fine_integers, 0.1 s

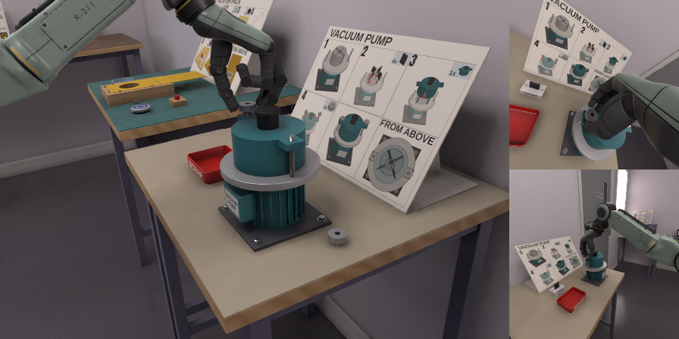R 672 -79 199, 0 1 -100, 93 -37 0, 31, tips 19 31 148, 30 81 150, 8 81 150, -13 48 79. Base. Camera 344 -696 405, 43 79 -44, 86 -50 -6
67216,-7886,19869,-25938,-17602,-51,3082,1928,3109,14842,3035,8119,14971,768,8084,14997,-1330,4831,7892,0,0,0

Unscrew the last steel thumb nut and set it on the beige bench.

67312,-7854,19750,-28448,-13212,67,3055,1921,3133,14839,3034,8126,14969,770,8092,14993,-1328,4833,7906,-2,0,-1
